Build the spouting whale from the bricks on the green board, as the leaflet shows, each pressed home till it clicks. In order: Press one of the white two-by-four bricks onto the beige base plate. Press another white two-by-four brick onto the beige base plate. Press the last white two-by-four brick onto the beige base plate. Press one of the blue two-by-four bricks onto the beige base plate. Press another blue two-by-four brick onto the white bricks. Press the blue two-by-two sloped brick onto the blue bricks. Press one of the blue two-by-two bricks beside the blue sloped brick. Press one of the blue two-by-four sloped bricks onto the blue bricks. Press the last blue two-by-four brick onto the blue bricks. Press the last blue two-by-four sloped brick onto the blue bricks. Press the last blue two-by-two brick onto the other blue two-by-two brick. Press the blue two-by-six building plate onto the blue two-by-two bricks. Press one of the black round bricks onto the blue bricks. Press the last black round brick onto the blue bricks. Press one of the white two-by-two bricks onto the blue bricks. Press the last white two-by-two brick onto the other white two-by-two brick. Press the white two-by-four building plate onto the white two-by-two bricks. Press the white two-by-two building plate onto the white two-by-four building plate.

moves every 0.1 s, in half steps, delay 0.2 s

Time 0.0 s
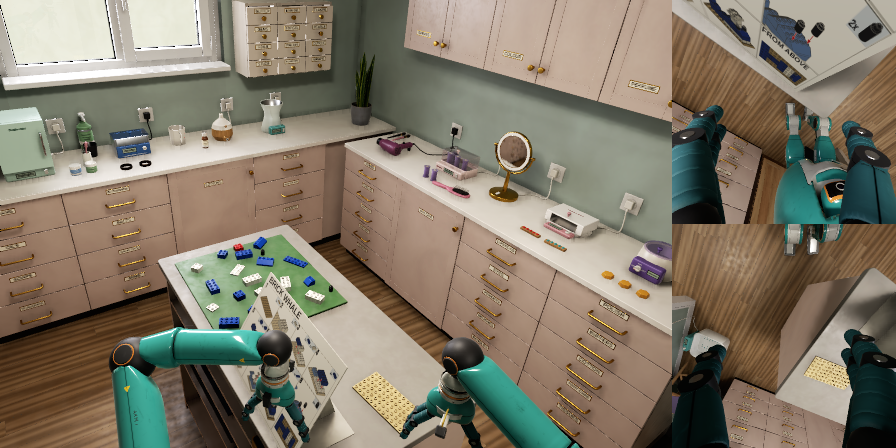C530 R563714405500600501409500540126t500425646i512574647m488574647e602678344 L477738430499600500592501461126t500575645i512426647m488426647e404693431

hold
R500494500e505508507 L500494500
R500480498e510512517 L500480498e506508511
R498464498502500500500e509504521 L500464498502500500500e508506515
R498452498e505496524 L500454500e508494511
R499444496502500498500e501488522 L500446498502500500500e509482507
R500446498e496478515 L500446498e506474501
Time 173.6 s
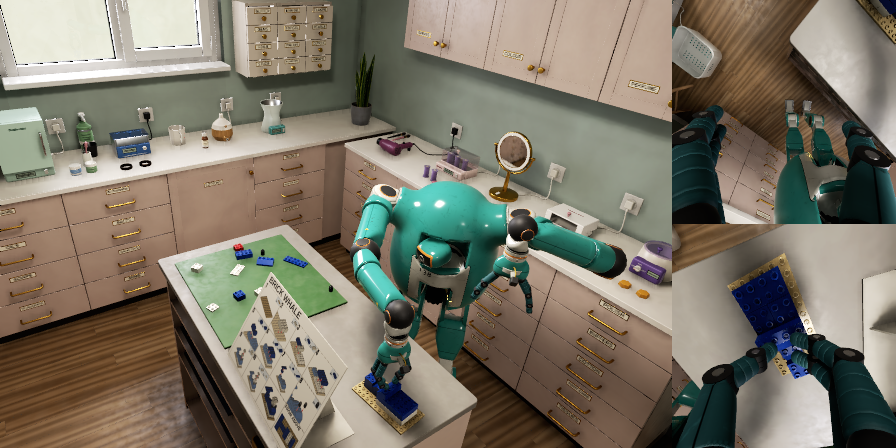C530 R549755480500600500405500469014t500484645i512515646m488515647e531701552 L627711515500600500404500528126t500575645i512426647m488426647e695680525

R499526502i500503502
R496526503i500504503
Ri500505503
hold
Rt500498502i500506504
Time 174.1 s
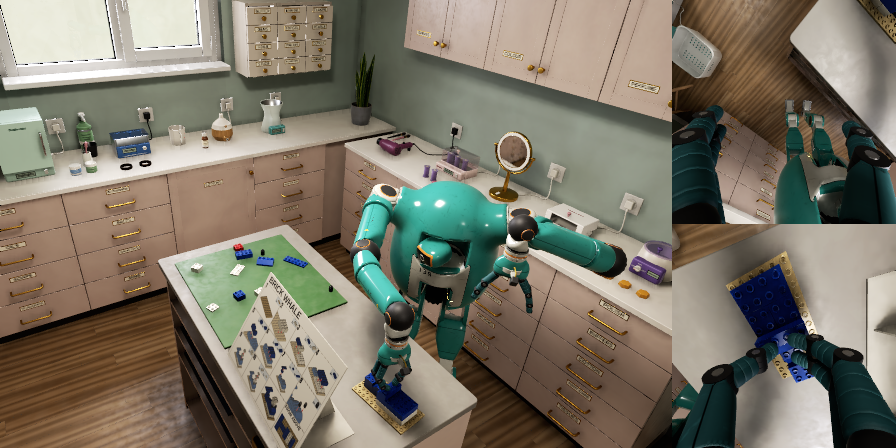C530 R549757480500600499405500469011t500485645i512512645m488515647e531703552 L627711516500600501404500528126t500575645i512426647m488426647e695680525

Ri500507504
hold
Rt500495502i500511505m500502500
R496516500t500494502i500512505
R497506498502500501500t500493502i500513505
R497500498t500493502i500515505
R497494498t500493502i500515504
R497486501i500516504
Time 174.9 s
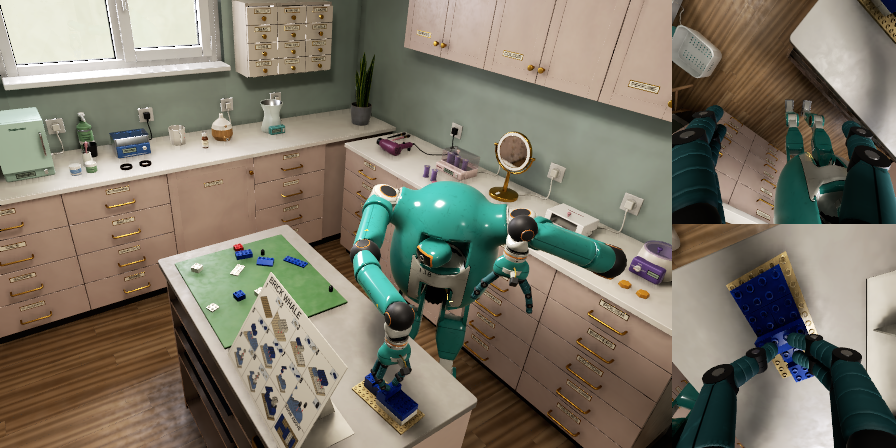C530 R549757480500600500405500468013t500484645i512512646m488517647e531703552 L627711516500600501404500528126t500575645i512426647m488426647e695680525

R499482502t500494501
R500488500t500500499i500503500
Rt500503499i500493498
Rt500504499i500491497
hold
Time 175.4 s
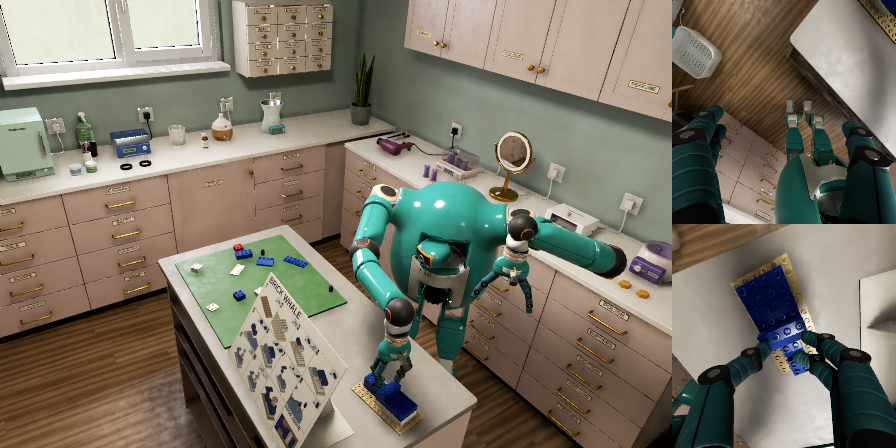C530 R549753480500600500405500468028t500477647i512527650m488517647e531701552 L627711515500600500404500528126t500575645i512426647m488426647e695680525

R496500503t500497500i500500499m500504500
R487494516t500488499i500511499m500513499
R474490534t500480500i500519500m500521500
R454492559t500475500i500525500m500526500
R436496581t500474500i500527500m500527500
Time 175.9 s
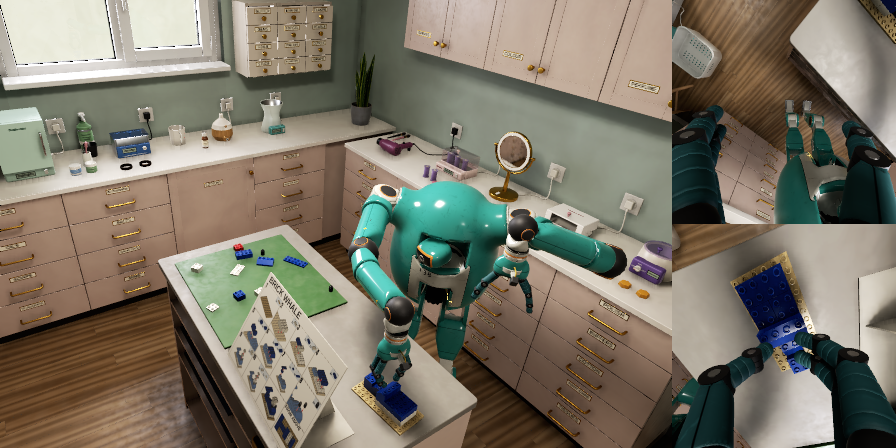C530 R548752481500600500405500469026t500477646i512521647m488521647e528701553 L627711515500600500404500528126t500575645i512426647m488426647e695680525

R426500596e378516572
R421502605500498500500e383510583
R419504608e395508590
R417504607503498499500m500502500e405504596
R418504606e419498601
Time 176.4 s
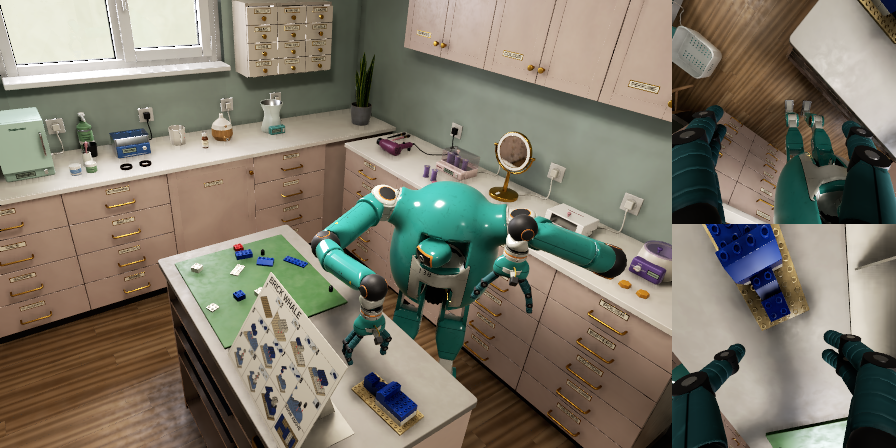C530 R531751502499600499405499468089t500446646i512553647m488552647e499705569 L627711515500600500404500528126t500575645i512426647m488426647e696680525

R418504606503498499500e426490608
R418504606
R419508608503498499500
R417502607
R418504606
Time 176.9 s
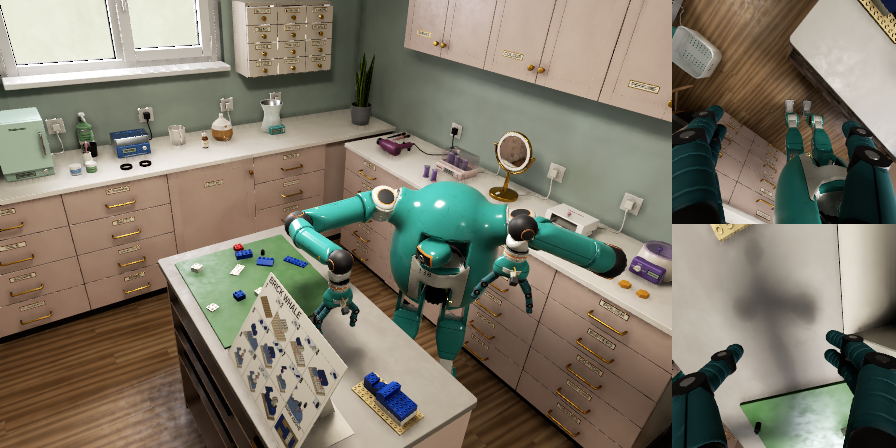C530 R509752531499600499406499467092t500445646i512554647m488554647e477704598 L627711515500600501404500528126t500575645i512426647m488426647e695680525

R421504605503498499500
R421504605
R419504604500498500500
R419504604
R419502604
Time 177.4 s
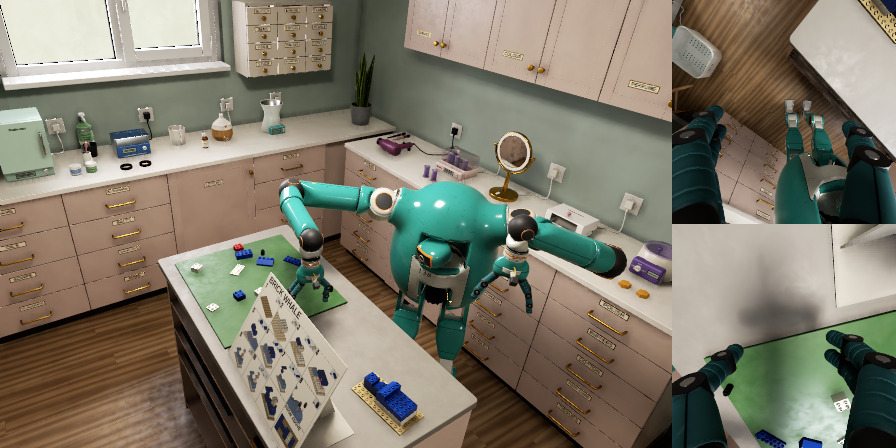C530 R488753560499600500406499465092t500445646i512554647m488554647e470688633 L627711515500600501404500528126t500575645i512426647m488426647e695680525

R418502606e554404564
R418502606500498500500
R418502606
R418504606502498501500
R419504604
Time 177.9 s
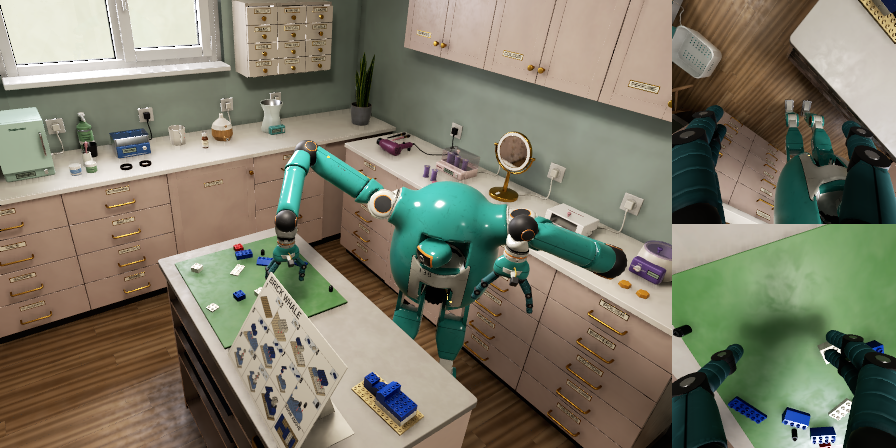C530 R468754586499600499407499464092t500445646i512554647m488554647e483661654 L627711515500600501404500528126t500575645i512426647m488426647e695680525

R419504604
R418504606499498502500
R418504606
R420504602502498501500
R421504600502496501500
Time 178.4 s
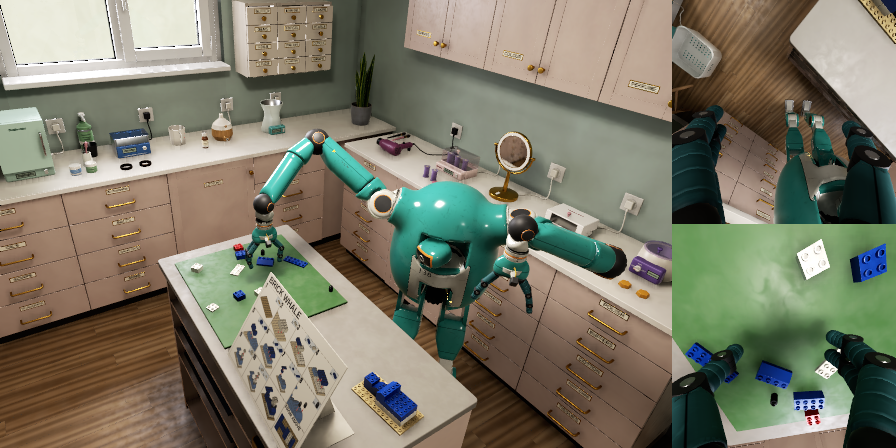C530 R446755615499600499407499463092t500445646i512554647m488554647e490655661 L627711515500600501404500528126t500575645i512426647m488426647e695680525

R426506596
R439508581
R456512558
R473518533
R487520516
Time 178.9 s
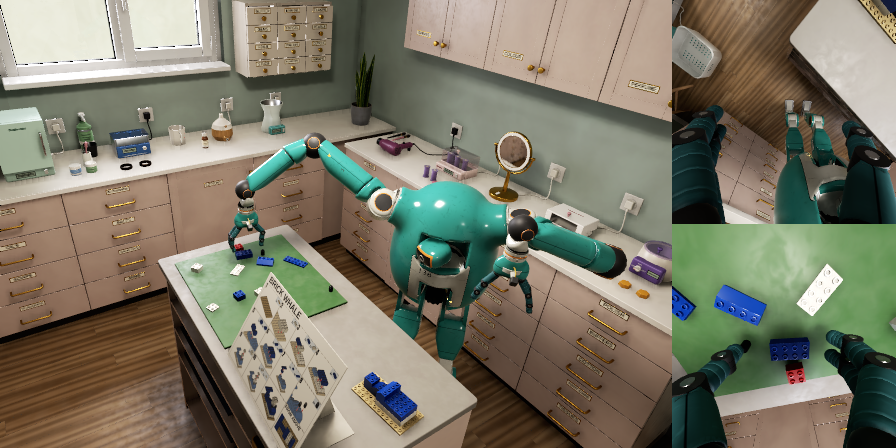C530 R424756644499600499408498461092t500445646i512554647m488554647e487660663 L627711515500600500404500528126t500575645i512426647m488426647e695680525

hold
hold
hold
R500502500
hold
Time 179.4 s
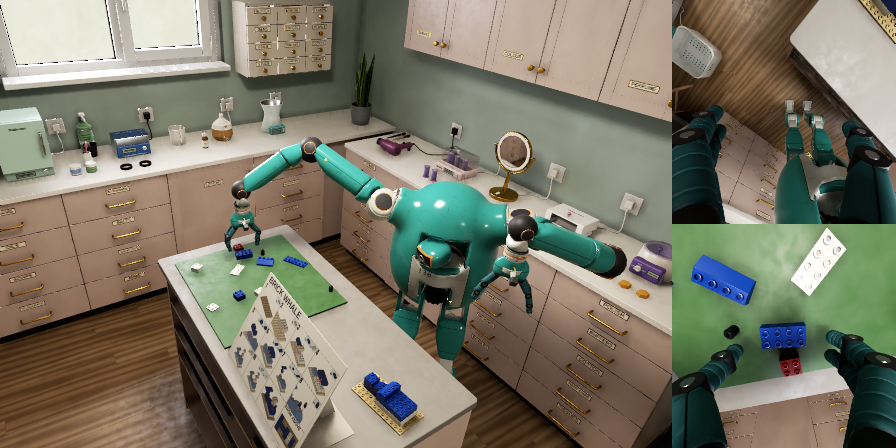C530 R421760649498600499408498461092t500445646i512554647m488554647e485663662 L627711515500600500404500528126t500575645i512426647m488426647e695680525

hold
hold
R498526499t500509500i500493500m500492500
R496548500t500513500i500489500m500488500
R496546500i500489500
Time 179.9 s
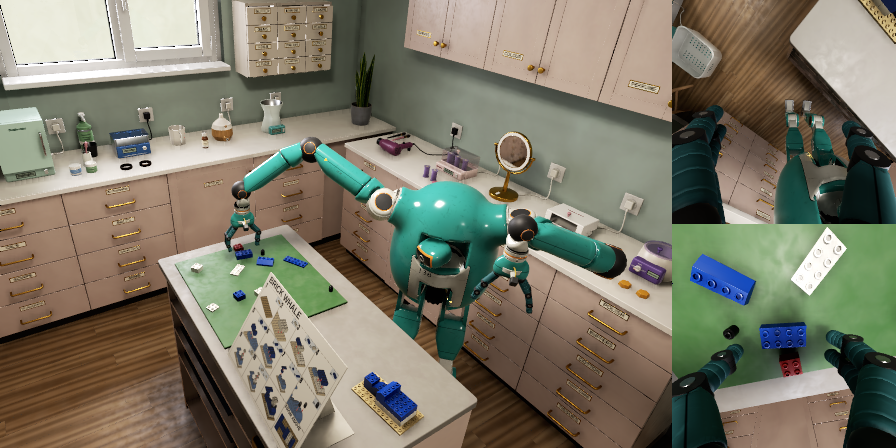C530 R421760649498600499408498461092t500445646i512554647m488554647e485663662 L627711515500600500404500528126t500575645i512426647m488426647e695680525

R498528499i500489500m500488500
R500512500t500503500i500489500m500488500
Rt500503500i500490500m500495500
Rt500505500i500495500m500495500
Rt500503499i500498499
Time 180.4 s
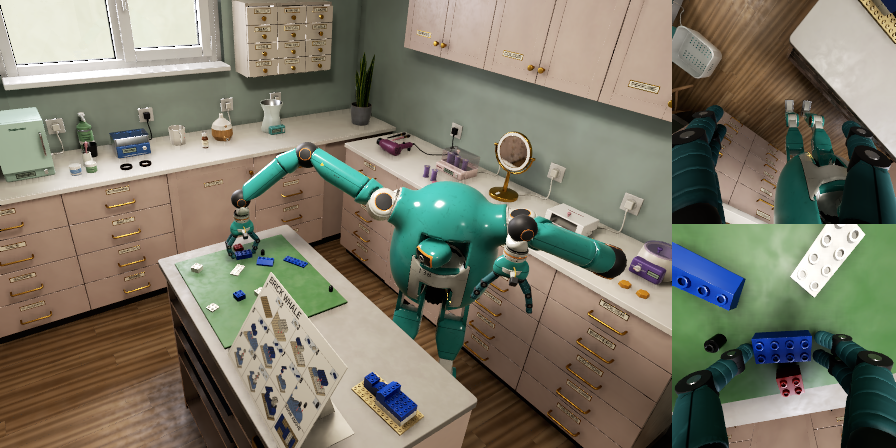C530 R420769649498600499408498461064t500458646i512540647m488539647e481668660 L627711515500600501404500528126t500575645i512426647m488426647e695680525

Rt500513498i500491498m500489498
Rt500522495i500483496m500482496
Rt500526494i500480496m500480495
Rt500527494i500479496m500478496
R500498500m500478495
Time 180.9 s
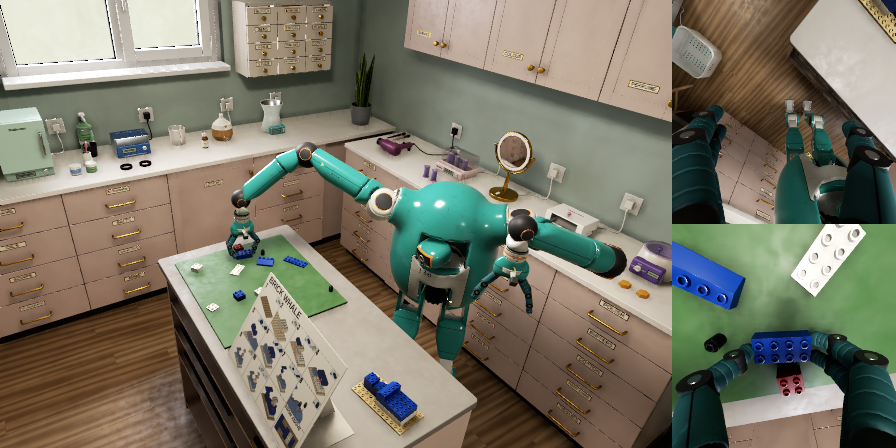C530 R420769649498600499408498461058t500460645i512535646m488535646e482668660 L627711515500600501404500528126t500575645i512426647m488426647e695680525

R500482500
R500460500t500526494i500480496m500479495
R500438500
R503426499
R501428498
